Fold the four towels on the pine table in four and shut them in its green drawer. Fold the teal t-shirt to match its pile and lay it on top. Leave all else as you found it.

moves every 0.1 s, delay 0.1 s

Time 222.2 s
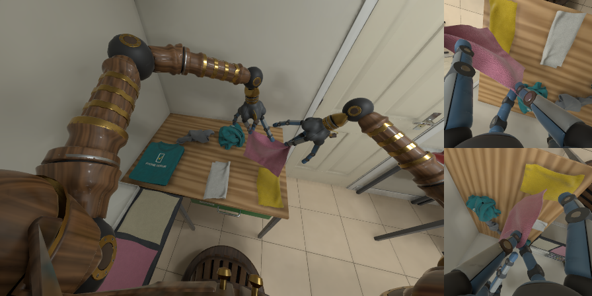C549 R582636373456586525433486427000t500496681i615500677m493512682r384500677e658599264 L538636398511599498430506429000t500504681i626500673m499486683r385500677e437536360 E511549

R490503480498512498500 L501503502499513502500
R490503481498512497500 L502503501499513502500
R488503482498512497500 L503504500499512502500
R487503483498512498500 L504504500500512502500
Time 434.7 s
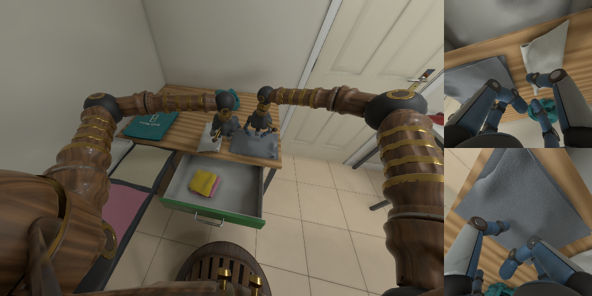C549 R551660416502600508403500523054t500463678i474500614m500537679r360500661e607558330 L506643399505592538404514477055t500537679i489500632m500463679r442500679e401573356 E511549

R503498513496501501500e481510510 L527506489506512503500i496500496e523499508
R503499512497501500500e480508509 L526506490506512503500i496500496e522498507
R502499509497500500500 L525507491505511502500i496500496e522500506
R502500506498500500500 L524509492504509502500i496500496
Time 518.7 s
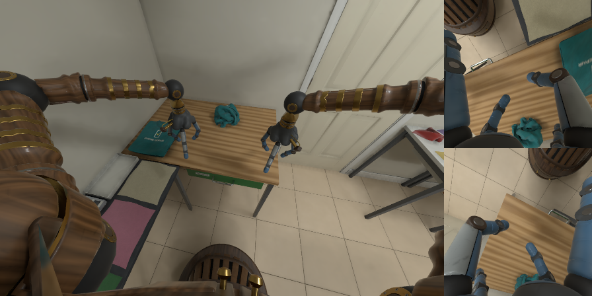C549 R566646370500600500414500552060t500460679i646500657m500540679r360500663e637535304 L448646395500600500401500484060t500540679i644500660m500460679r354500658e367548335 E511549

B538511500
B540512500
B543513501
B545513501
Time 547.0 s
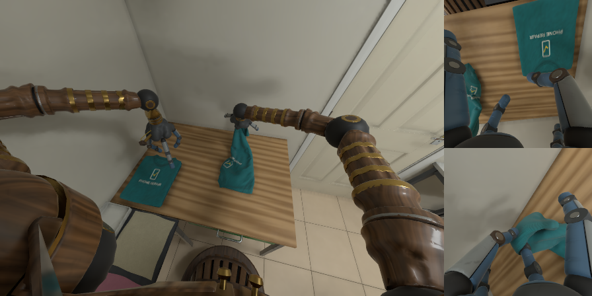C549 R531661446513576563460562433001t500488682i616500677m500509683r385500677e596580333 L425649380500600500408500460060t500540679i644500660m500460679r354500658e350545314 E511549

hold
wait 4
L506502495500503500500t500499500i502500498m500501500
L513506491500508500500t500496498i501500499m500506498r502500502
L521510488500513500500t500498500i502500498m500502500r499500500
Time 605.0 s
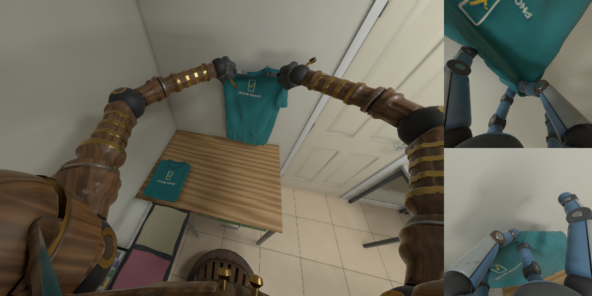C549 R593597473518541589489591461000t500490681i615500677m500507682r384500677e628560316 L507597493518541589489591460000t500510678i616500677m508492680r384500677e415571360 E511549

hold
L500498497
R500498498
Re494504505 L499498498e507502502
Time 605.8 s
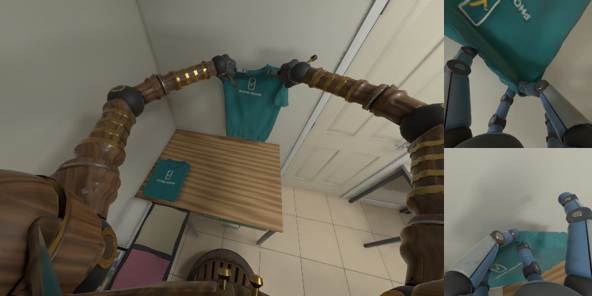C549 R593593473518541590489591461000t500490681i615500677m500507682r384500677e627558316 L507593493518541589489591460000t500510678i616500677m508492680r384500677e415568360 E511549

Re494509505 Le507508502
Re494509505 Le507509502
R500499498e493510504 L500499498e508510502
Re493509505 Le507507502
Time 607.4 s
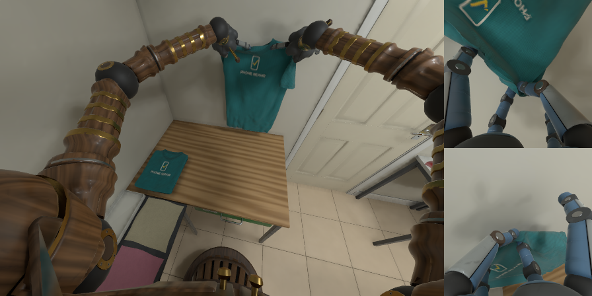C549 R593560473518541589489591460000t500490681i615500677m500507682r384500677e625539315 L507560493518541589489591460000t500510678i616500677m508492680r384500677e418550360 E511549

Re491514505 Le511512501
Re491514505 Le511512501
Re491514505 Le511512501
Re491514505 Le511512501
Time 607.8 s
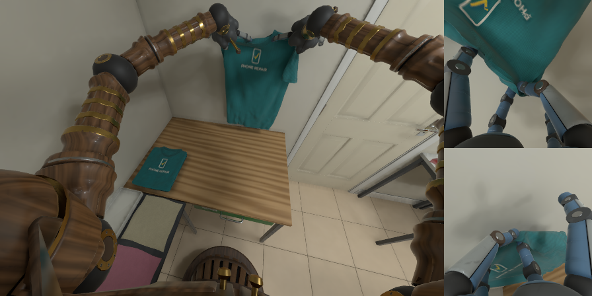C549 R593551473518541589489591460000t500490681i615500677m500507682r384500677e623535315 L507551493518541589489591460000t500510678i616500677m508492680r384500677e420545359 E511549

Re490514505 Le511512500
Re490515505 Le512512500
R499499498e489515505 Le512513500
R499499498e490514505 Le512512501
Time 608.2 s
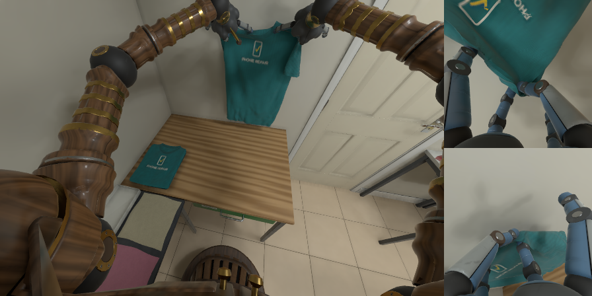C549 R593542473518541589489591460000t500490681i615500677m500507682r384500677e621530314 L507542493518541589489591460000t500510678i616500677m508492680r384500677e422540359 E511549

Re491512506 L500499498e511510501
Re492510506 Le510508501
Re492510506 Le509508501
Re493509506 Le509508501
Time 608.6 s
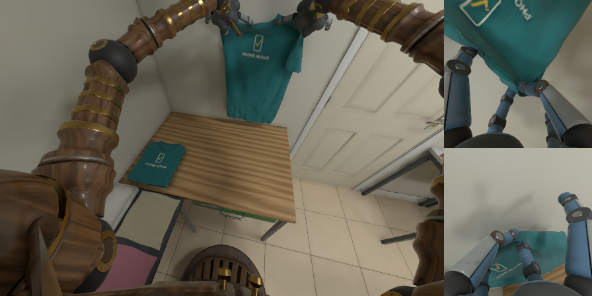C549 R593537473518541589489591460000t500490681i615500677m500507682r384500677e619528315 L507537493518541589489591460000t500510678i616500677m508492680r384500677e423537358 E511549

Re493508505 Le509507501
hold
hold
hold
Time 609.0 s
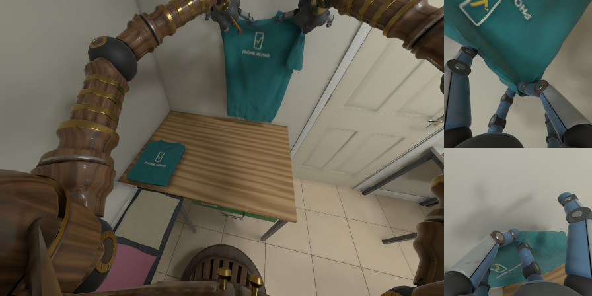C549 R593535473518541589489591461000t500490681i615500677m500507682r384500677e619527315 L507534493518541589489591461000t500510678i616500677m508492680r384500677e424536358 E511549

hold
R500500498
hold
hold
hold
L499499498
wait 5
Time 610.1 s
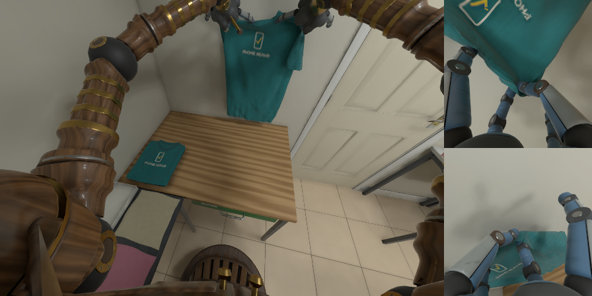C549 R593535473518541589489591461000t500490681i615500677m500507682r384500677e619527315 L507535493518541589489591460000t500510678i616500677m508492680r384500677e424536358 E511549

R500504499 L499504499
R500509499 L499509499
R500515501 L499515501
R500519501 L500519502
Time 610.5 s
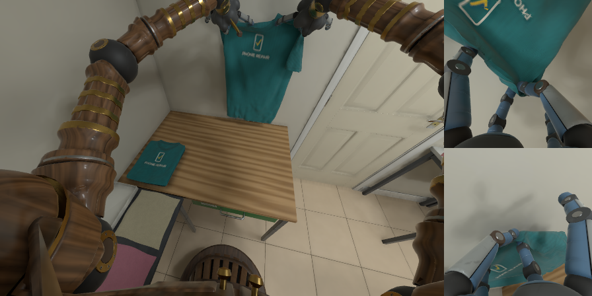C549 R593539474518541589489591461000t500490681i615500677m500507682r384500677e620529315 L507539494518541589489591460000t500510678i616500677m508492680r384500677e423539359 E511549

R500521501 L500522501
R501521501 L500521500
R500521498 L499521498e501513502
R499521495 L498520496e500511502
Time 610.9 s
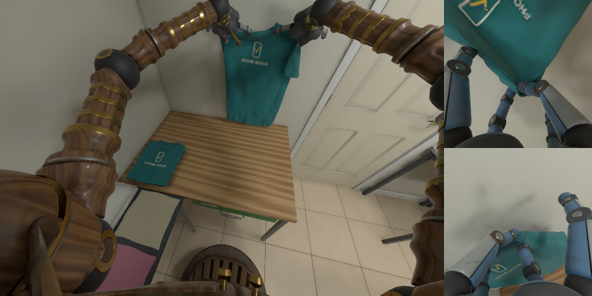C549 R593548475518541589489591460000t500490681i615500677m500507682r384500677e621534315 L507548495518541589489591460000t500510678i616500677m508492680r384500677e421544359 E511549

R498520492499500500500 L498520492499500500500e497512501
R497519488498500500500 L497520488498500500500
R497520483498500500500 L495521483498500500500
R496521480498500500500 L495520480498500500500
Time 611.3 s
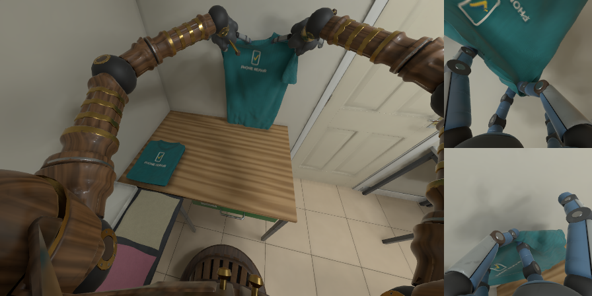C549 R592558470518543589489590459000t500490681i615500677m500507682r384500677e626537313 L506558490518543589489590459000t500510678i616500677m508492680r384500677e416548359 E511549

R494520476498500500500e509505495 L495519476498500500500
R494518474498500500500e510504493 L494519474498500501500
R493517471498500501500e511505492 L493518471498500501500e484507496
R493518470497500501500 L493518470497500500500e484507496
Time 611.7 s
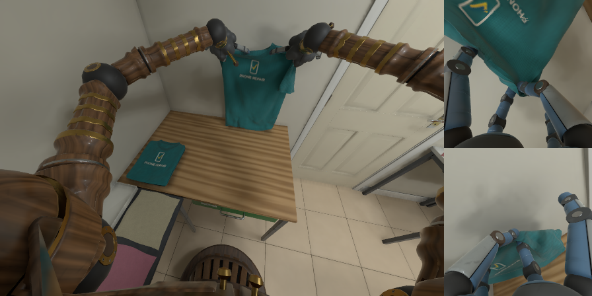C549 R590567460518545588489589457000t500490681i615500677m500507682r384500677e632539308 L504567479517545588489589457000t500510678i616500677m508492680r384500677e407551357 E511549

R494519469497500500500 L493519469497500500500e484510496
R493521469497500500500 L493521469497501501500e485510496
R493523469497500501500 L493523470496500501500e485510495
R493524470496500501500 L493523470496500501500e488510496
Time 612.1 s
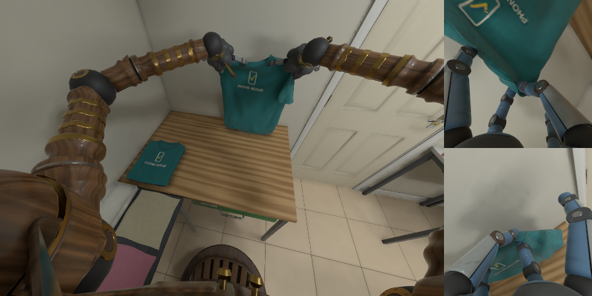C549 R587576446518548586488588453000t500490681i615500677m500507682r384500677e639541303 L501576466518548586488587453000t500510678i616500677m508492680r384500677e398556355 E511549

R493524470496500501500 L493524469496500501500e487509495
R493524469496500501500 L493525469496500501500e487512495
R493524469496500500500 L493525469496500501500e488511495
R493525469496500500500 L492525469496500501500e489510495
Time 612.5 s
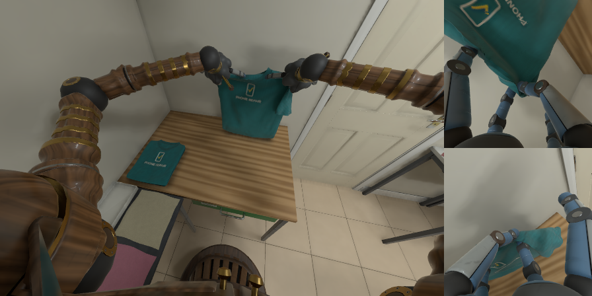C549 R584587433517553583487585449000t500490681i615500677m500507682r384500677e643543298 L498587453517553583487585449000t500510678i616500677m508492680r384500677e390560352 E511549

R493526469496500501500 L493525469496500501500e489513495
R494524470496501501500 L493525470496500501500e490511495
R493526470496500500500 L494526470496500501500e491512496
R493526470496500500500 L493526471496499501500e492514495
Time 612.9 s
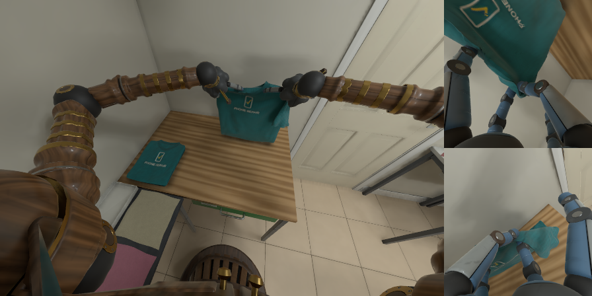C549 R581599420517557580486582445000t500490681i615500677m500507682r384500677e647547295 L495598440517557580486582445000t500510678i616500677m508492680r384500677e384564349 E511549

R494525471496500501500 L493526471496500501500e492512495
R494527471496500501500 L493527470496500501500e490512494
R493527471496500500500 L494526470497500501500e493513495
R493526471496500500500 L494527471497500501500e494515495
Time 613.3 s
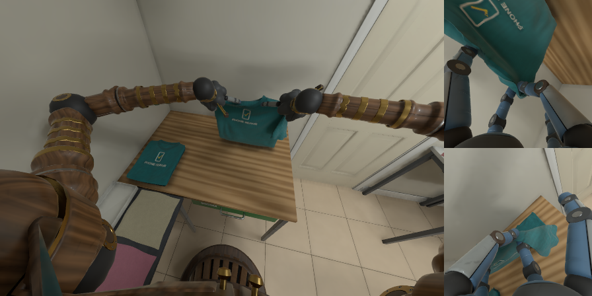C549 R578611408516561577486579441000t500490681i615500677m500507682r384500677e650552292 L492611427516561578485579441000t500510678i616500677m508492680r384500677e380570346 E511549

R493526470496500501500 L493526472496500501500e492514494
R493526470497501501500 L493526471496500501500e493514494
R494526471497500500500 L493526470496499501500e493516494
R493526471496500501500 L493526470496499501500e493515494
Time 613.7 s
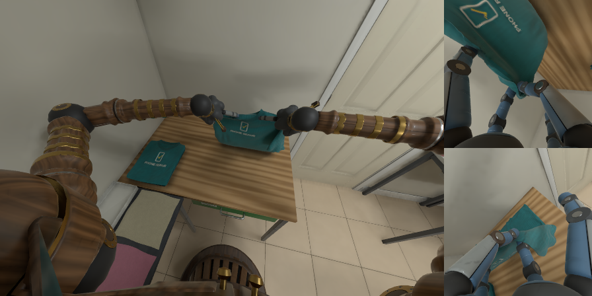C549 R575623395515565575485576437000t500490681i615500677m500507682r384500677e652558290 L489623415515565574484576437000t500510678i616500677m508492680r384500677e376577343 E511549

R494526471496500501500 L494526471496500501500e494513494
R494527471496500500500 L494526471496500501500e494513494
R494527471496500500500 L494526471496500501500e495514494
R493526471495500501500 L493526471496500501500e495514493
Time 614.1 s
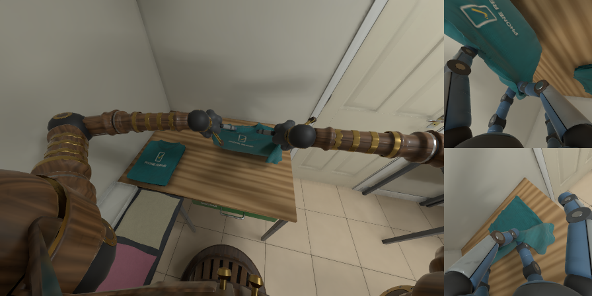C549 R572635383514569571484572433000t500490681i615500677m500507682r384500677e654564288 L486635403515569571484572433000t500510678i616500677m508492680r384500677e373583340 E511549

R493526471495500501500 L493526471496500501500e496514493
R493526470496501501500 L494526470496500501500e496515493
R493526470496501501500 L493527471495500501500e497514493
R494526471496500500500 L493526471495500501500e496514492
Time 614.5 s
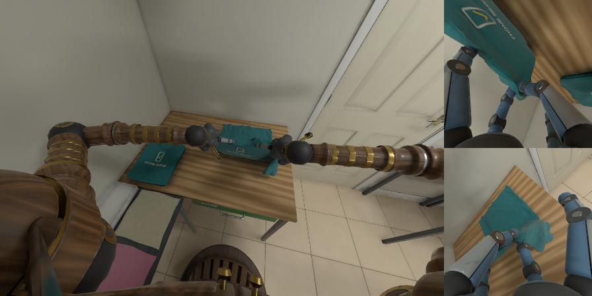C549 R569647370514573567482568429000t500490681i615500677m500507682r384500677e654572287 L483647390514573566483568429000t500510678i616500677m508492680r384500677e370589336 E511549

R494527471495500500500 L493526471496500501500e496514492
R494526471495500501500 L494526471496500501500e497515492
R493526471496500501500 L494526471495500501500e497515492
R494525473496500500500 L494525472495499501500e496515492
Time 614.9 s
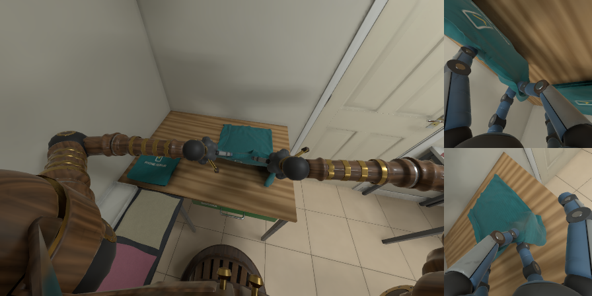C549 R566659358513577562482563425000t500490681i615500677m500507682r384500677e654580285 L480659378513578562482563425000t500510678i616500677m508492680r384500677e368596332 E511549

R494524474496500500500 L494524473496499501500e498513493
R494523474496500501500 L494523474497500501500e498511493
R495523474497500501500 L494523475497500501500
R495522475497500500500 L495522475496500501500
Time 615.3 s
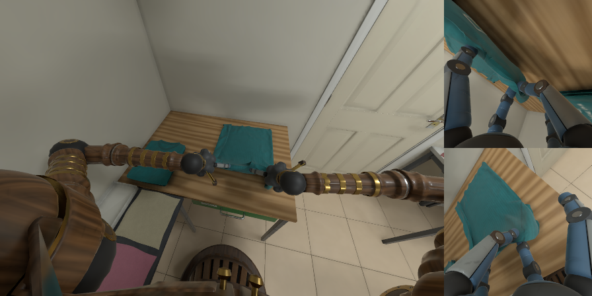C549 R564670347512581558481559422000t500490681i615500677m500507682r384500677e654587284 L478670366512581558482559422000t500510678i616500677m508492680r384500677e366602328 E511549

R494522476496500500500 L495522476496500501500
R494522476496500501500 L494522476496500501500e498510492
R495522477497500501500 L494522476496500501500e498509493
R495521477497500500500 L495520477497500501500e497509493
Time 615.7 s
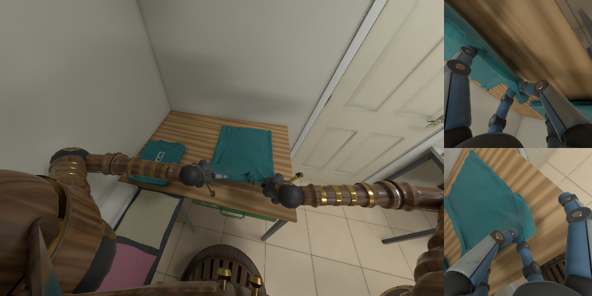C549 R562680336511583554481555419000t500490681i615500677m500507682r384500677e653595282 L475680356511584553481555418000t500510678i616500677m508492680r384500677e365607324 E511549

R496520478497500500500 L496519478497500501500e497511492
R495518479 L496518480e497509493
R496516481498500500500 L495517481498500500500e498507493
R496515482 L496515482e498507493
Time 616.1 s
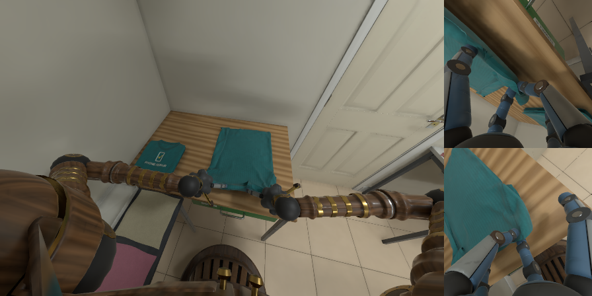C549 R559689328511585552481553417000t500490681i615500677m500507682r384500677e651601281 L473689347511585551480552417000t500510678i616500677m508492680r384500677e364611320 E511549

R497515483499501500500 L496514483e500508493
R497515483498501500500 L496515483499500501500e499508494
R496514484 L496515483498500501500e500507494
R496514484499500501500 L496514484e499506494
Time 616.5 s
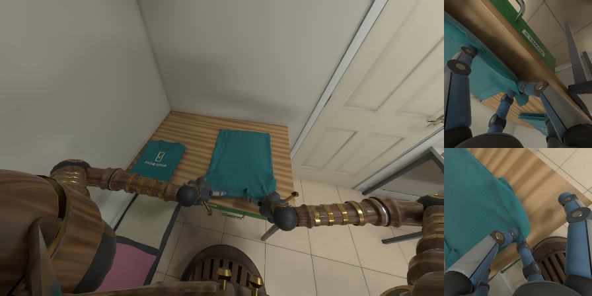C549 R558696321511586550480551416000t500490681i615500677m500507682r384500677e650607279 L472696340510586550480551416000t500510678i616500677m508492680r384500677e363615317 E511549

R497512487 L497511487499500500500e499505496
R498508490499500500500 L498507490e500504497
L499503494e500501499
R500500498
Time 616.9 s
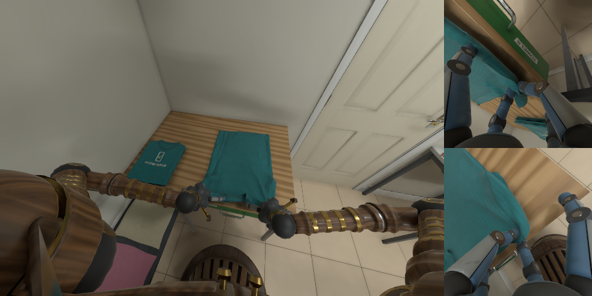C549 R557699317510587549480550416000t500490681i615500677m500507682r384500677e649610278 L471699336510587549480550416000t500510678i616500677m508492680r384500677e363617315 E511549

R500500499 L500500499
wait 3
L500500500
R501500500
hold
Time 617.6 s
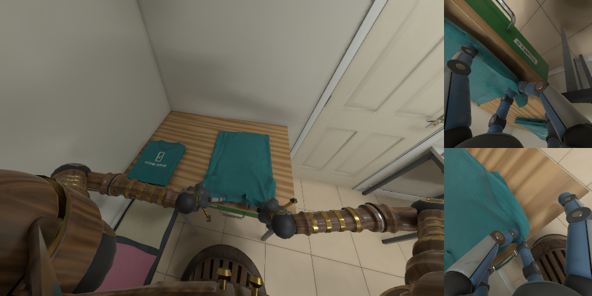C549 R557700317510587549480550416000t500490681i615500677m500507682r384500677e649610278 L471700337510587549480550416000t500510678i616500677m508492680r384500677e363617315 E511549

hold
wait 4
R499498498t500523485i501500500m500467479r499500499 L500498499t500484490i501500500m492527481r499500499
R499497497t500508493i510500495m500485491r489500495 L500497498t500496495i510500495m492512490r490500495
R500497497t500489497i522500487m500511498r483500491 L499497497t500514499i517500491m492487498r483500491
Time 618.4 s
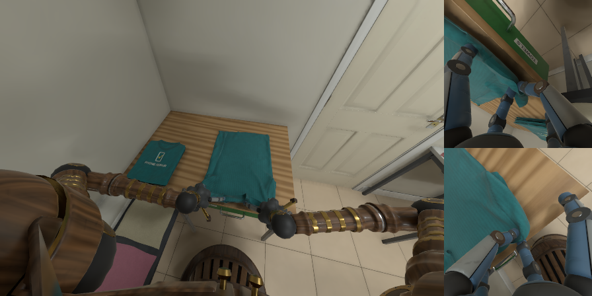C549 R557699316510587549480550416000t500489681i618500676m500506682r382500676e649609278 L471699336510587549480550416000t500510678i618500676m508492679r382500676e363617315 E511549

R500497497t500479498i522500487m500527499r478500486 L499497497t500523501i521500487m492474500r478500487
R499497497t500479500i517500489m500531498r483500488 L499497498t500523502i519500487m494473501r482500488
R499497498t500483500i511500492m500527500r485500489 L500497498i515500489m499480502r488500491
R500497498t500494500i508500494m500512499 L500497498m500492501r493500494
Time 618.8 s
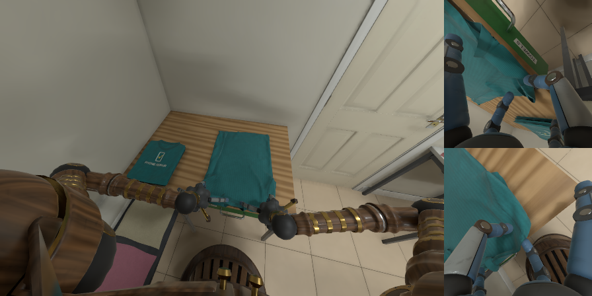C549 R557698316510587549480550416046t500466680i641500662m500532680r359500662e649609278 L471698336510587549480550416047t500534679i642500661m500468678r359500662e363616315 E511549

R500496497r495500496 L500497497t500501500i504500496r495500495
R500496497t500501500m500500499 L499496497
R499497498 L499496497t500499500i503500497r496500496
L500498498r497500497
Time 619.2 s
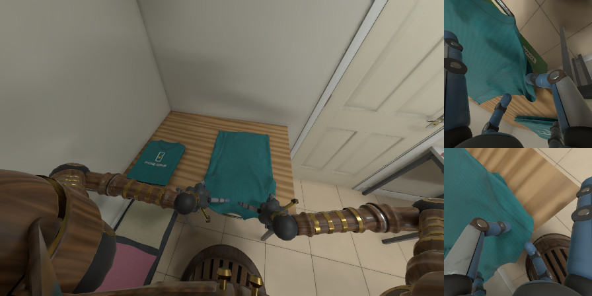C549 R557697315510587549480550416050t500465679i645500659m500535679r354500658e650609278 L470697335510587549480550416051t500535679i642500661m500465679r358500661e362616315 E511549

R500499499i502500498 Lr497500497
hold
Li504500496r497500497
Li504500496r497500497
Lr497500497
Li503500497r497500497
Lr497500497
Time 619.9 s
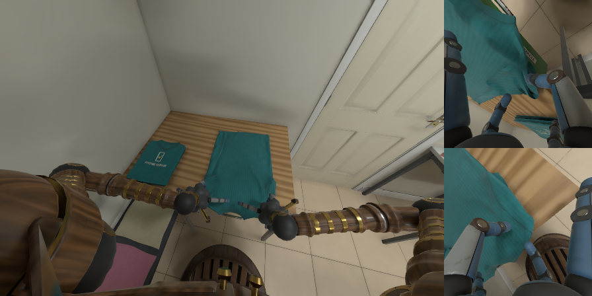C549 R557697315510587549480550416050t500465679i644500659m500535679r354500658e650609278 L471697335510587549480550416050t500535679i643500660m500465679r362500665e362616315 E511549

Lr496500496
hold
Li503500497r494500495
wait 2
R500495500498500501500 L499495500498500501500i503500497r495500496
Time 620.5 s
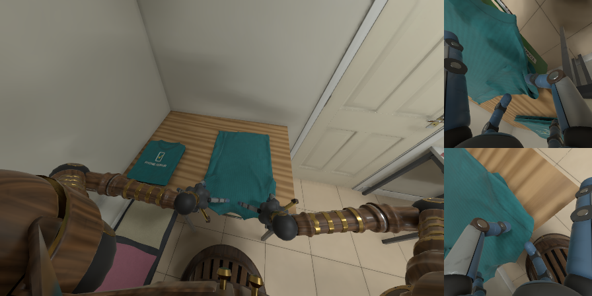C549 R557697315510587549480550416050t500465679i644500659m500535679r354500658e650609278 L471697335510587549480550416050t500535679i642500662m500465679r361500664e362616315 E511549

R501490501495501502500 L499490501495501501500r495500496
R504485502491502502500e507485499 L498485503491501502500i503500497r495500496
R505481503489502503500 L497481505489501503500i503500497r495500496
R509479504489503504500 L495479508489502503500i503500497
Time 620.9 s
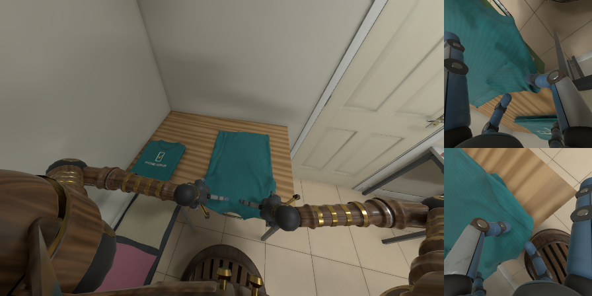C549 R558691316508592538476539411050t500465679i644500659m500535679r354500658e653602278 L470691336508592538478539411050t500535679i640500663m500465679r356500659e362610319 E511549

R514480506490505504500 L491480511490503503500i503500497
R521481509492508503500 L487480515491504502500i503500497e491465508
R527481512494511503500 L484481519493505502500r498500498e488461506
R531482513494512503500 L481482522494505502500
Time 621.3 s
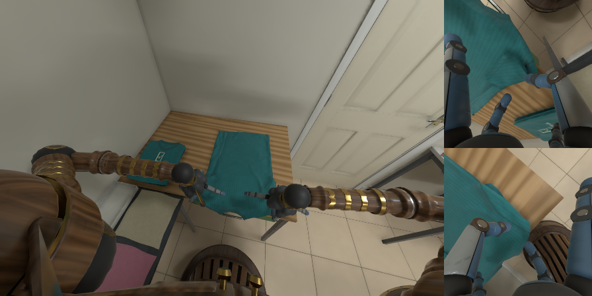C549 R567682319507597525464526410050t500465679i644500659m500535679r354500658e659591272 L464682342506597525471526408050t500535679i637500665m500465679r356500659e358595322 E511549

R534482514495512503500 L479482524495505502500
R535482515495512503500 L478482525495506502500i506500495
R535482515495511503500 L479482524494506502500r497500497
R534483515495512503500 L479483524494505502500
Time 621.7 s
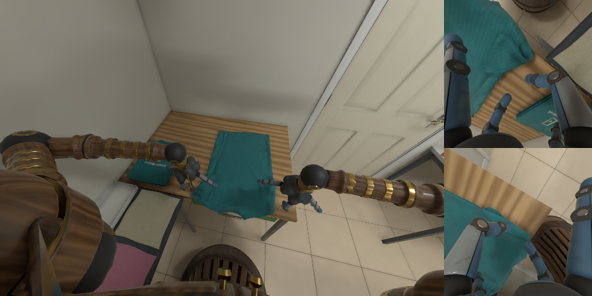C549 R582674326506599516447517417050t500465679i644500659m500535679r354500658e665581262 L455675353505599516462517409050t500535679i638500664m500465679r356500660e353580321 E511549

R535483515495512503500 L479483525494505502500i505500496e496471500
R535483514495512503500 L479483525495506502500i505500496e498471501
R535482514495512502500 L478482524495506502500i505500496
R534483514494512502500 L478483523494505502500i504500496
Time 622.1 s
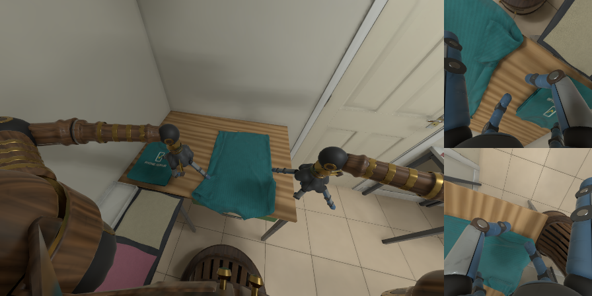C549 R597667332503600507432508427050t500465679i644500659m500535679r354500658e667574255 L446667363503600507454508412050t500535679i643500660m500465679r356500660e351568320 E511549

R533483514495511503500 L479483523494505502500i503500497
R527486512496509502500 L484486519496504502500
R520490508497507501500 L489490513497503502500
R510495503 L494495506
